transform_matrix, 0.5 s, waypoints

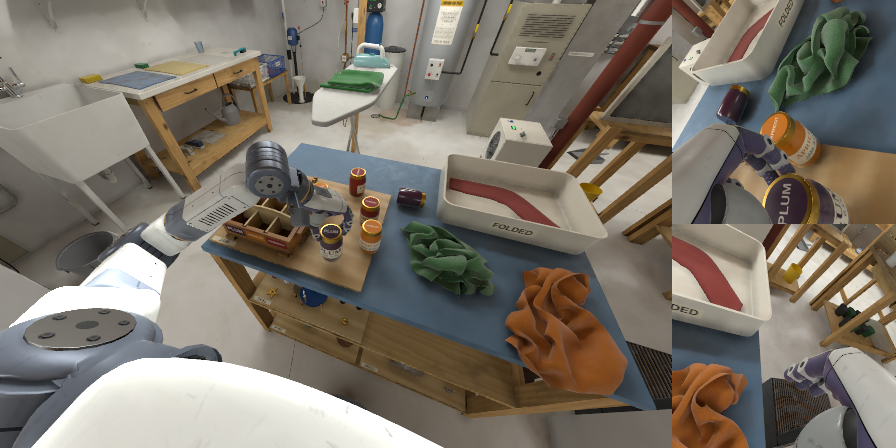R 460 -397 242, 0 0 -100, 88 -48 0, 96, tips 15 -12 123, 21 106 124, 4 106 125, -13 107 122, -28 104 102. L 444 164 134, 0 1 -100, -72 70 0, 45, tips 15 -16 124, 24 -76 125, 6 -76 125, -9 -40 61, -20 -39 55. Camera 125 28 543, 63 24 -74, 36 -93 0
right matrix: 0.475 0.880 -0.001 0.460 0.880 -0.475 0.002 -0.397 0.002 -0.002 -1.000 0.242; gripper: 0.096; thumb: 0.015 -0.012 0.123; index: 0.021 0.106 0.124; middle: 0.004 0.106 0.125; ring: -0.013 0.107 0.122; little: -0.028 0.104 0.102
left matrix: -0.699 -0.715 0.003 0.444 -0.715 0.699 0.006 0.164 -0.007 0.002 -1.000 0.134; gripper: 0.045; thumb: 0.015 -0.016 0.124; index: 0.024 -0.076 0.125; middle: 0.006 -0.076 0.125; ring: -0.009 -0.040 0.061; little: -0.020 -0.039 0.055

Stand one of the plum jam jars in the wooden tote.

right matrix: 0.474 0.881 -0.002 0.460 0.881 -0.474 0.001 -0.396 0.000 -0.002 -1.000 0.243
left matrix: -0.699 -0.716 0.003 0.476 -0.716 0.699 0.005 0.274 -0.006 0.001 -1.000 0.189; gripper: 0.030; thumb: 0.016 -0.039 0.119; index: 0.023 -0.064 0.123; middle: 0.006 -0.065 0.122; ring: -0.010 -0.041 0.057; little: -0.021 -0.040 0.052
